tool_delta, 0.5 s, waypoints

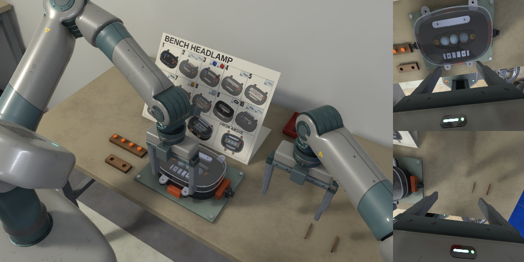R 248 724 497, -1 100 0, 85 1 -53, 128. L -48 757 587, 0 100 -1, 84 0 -54, 110. Camera 840, 1 70 72, 100 -2 0

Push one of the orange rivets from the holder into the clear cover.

R500500500500500500499 L499500489500500500500
